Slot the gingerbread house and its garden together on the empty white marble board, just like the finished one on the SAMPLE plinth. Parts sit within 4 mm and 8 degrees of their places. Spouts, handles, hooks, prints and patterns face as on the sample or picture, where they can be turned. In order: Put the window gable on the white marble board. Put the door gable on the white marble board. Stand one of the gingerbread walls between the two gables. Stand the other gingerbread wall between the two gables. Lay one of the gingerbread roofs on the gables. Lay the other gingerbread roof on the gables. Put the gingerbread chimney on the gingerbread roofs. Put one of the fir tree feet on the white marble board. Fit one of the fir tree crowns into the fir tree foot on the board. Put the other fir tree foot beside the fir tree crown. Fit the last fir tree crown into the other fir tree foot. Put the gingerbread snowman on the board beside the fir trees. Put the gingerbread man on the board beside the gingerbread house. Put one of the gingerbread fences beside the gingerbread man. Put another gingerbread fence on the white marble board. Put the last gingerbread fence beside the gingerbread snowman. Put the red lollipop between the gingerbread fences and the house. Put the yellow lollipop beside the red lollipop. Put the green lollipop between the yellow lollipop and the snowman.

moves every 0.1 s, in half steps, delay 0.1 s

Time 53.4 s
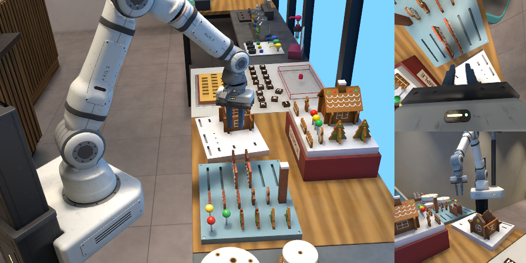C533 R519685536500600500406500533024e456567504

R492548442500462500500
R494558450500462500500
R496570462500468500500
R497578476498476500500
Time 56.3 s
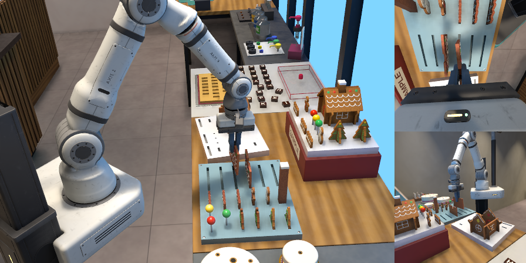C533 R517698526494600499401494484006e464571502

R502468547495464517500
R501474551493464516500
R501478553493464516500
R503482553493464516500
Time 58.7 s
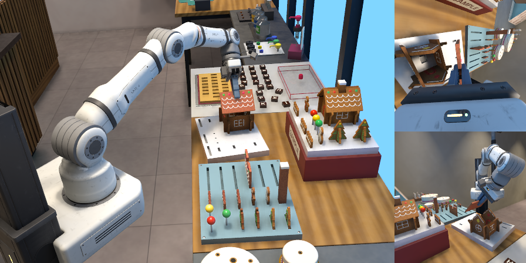C533 R526688593511571430510430430006e468625560

R503520516
R501512504
hold
hold
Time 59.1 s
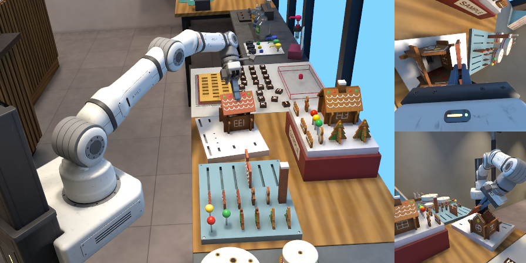C533 R526691596512571430511429430006e468629562

hold
R502502500
R502506500
R502512500
R500516500
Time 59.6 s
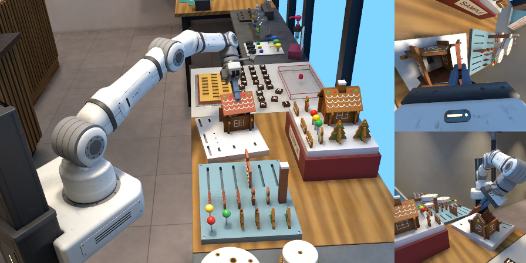C533 R526692596512571430511429430006e468630562

R500522498
R498524498
R500524498
R500520500
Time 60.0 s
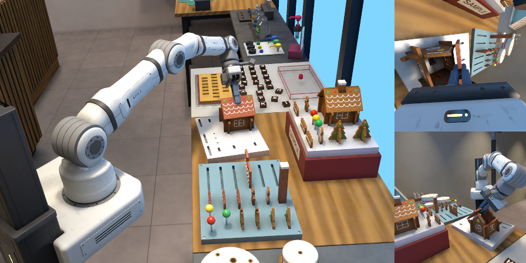C533 R526697596511571430511429430006e469633562

R500512500
hold
hold
R500500500500500500510
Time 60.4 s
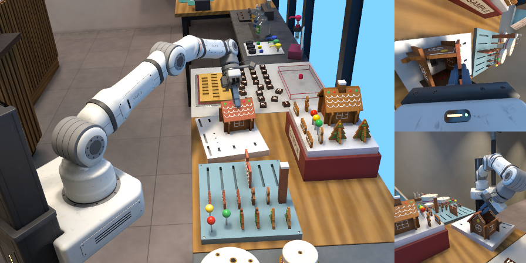C533 R526699596512571430511429430006e469633563

R500500500500500500507
hold
hold
hold
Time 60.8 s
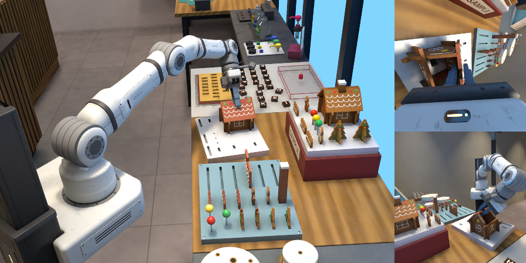C533 R526699596512571430511429430016e469633563

R500498498
hold
hold
hold
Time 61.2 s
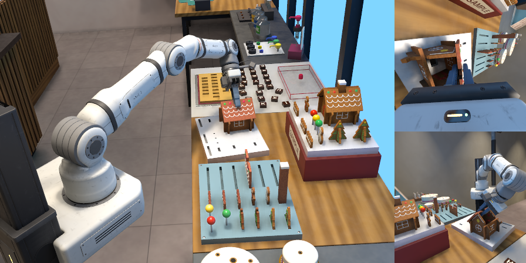C533 R526699595512571430511429430013e469633562

R499486513
R496470521
R495448517
R498432502500502500500
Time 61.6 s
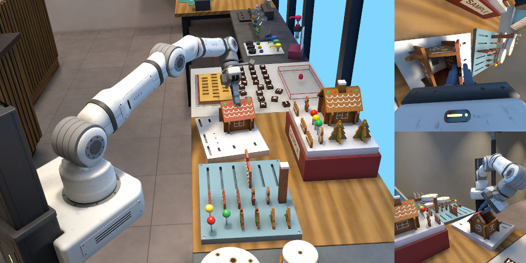C533 R526695598512571430511429430013e468635563

R499438476506512501500
R498462453511522502510
R498478441515530501500
R498488443515534501500
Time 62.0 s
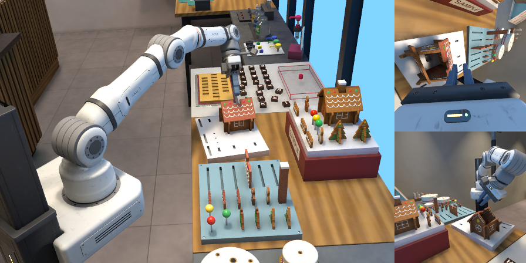C533 R525685594506573432506432427013e469624559

R497492446516536499500
R497496446516536499500
R497496446516534497500
R499498445516534497500
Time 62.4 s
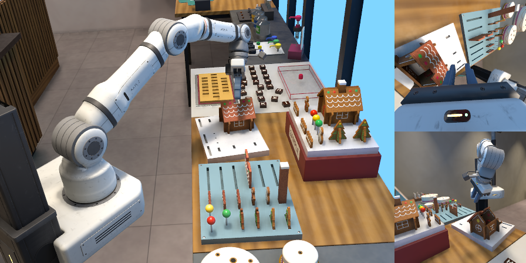C533 R525683582491581442486441421023e472610549

R499498447516534497500
R499500447515534495500
R499502447515534493500
R501504447515536493500
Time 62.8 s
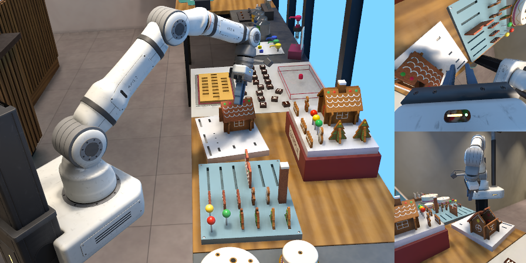C533 R524683570480588456462452421023e473595536

R503504446513536493500
R503504446512534491500
R501506447512534489500
R501506447512534489500
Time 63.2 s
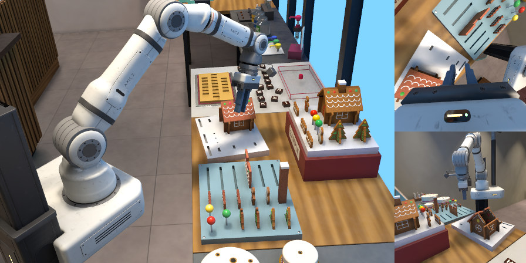C533 R525684560476592469443461428023e473589528

R503508446510534490500
R505510448510534488500
R505512446509534486500
R505514446509534486500
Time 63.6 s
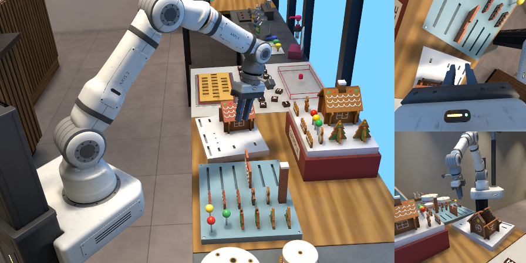C533 R526687547478596484421473444023e471580515

R505516446507534486500
R505518448505534487500
R506520450505534487500
R506524450505534485500
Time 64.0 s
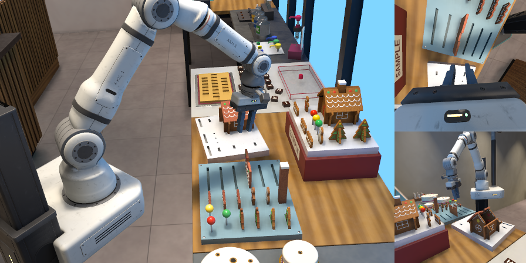C533 R526690538484599493409483462023e469576509

R506528450505534485500
R506532452503534485500
R505546458501532485500
R505556464499526488500
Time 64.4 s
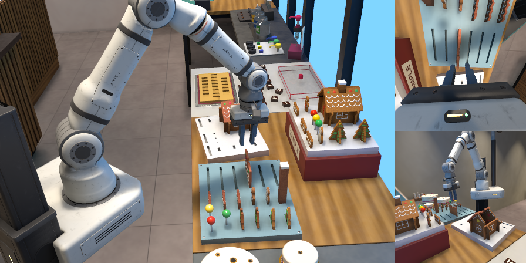C533 R528696527494600500401494485023e468574503

R503560477500516492500
R502556489
R500544498
R500530500
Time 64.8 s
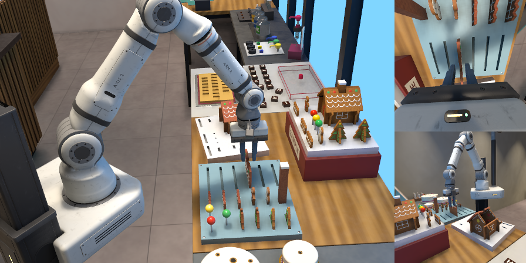C533 R528707522500600500400500498023e473577503

R498514500
hold
R500498500
hold
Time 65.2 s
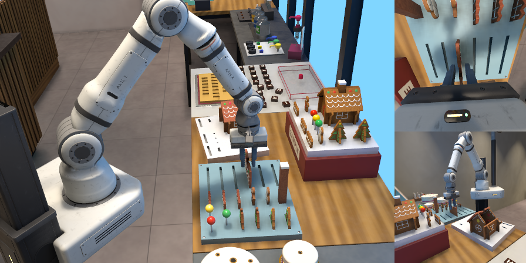C533 R528712522500600500400500498023e476579503

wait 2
R500502500500500500477
R502502502
R502504502
hold
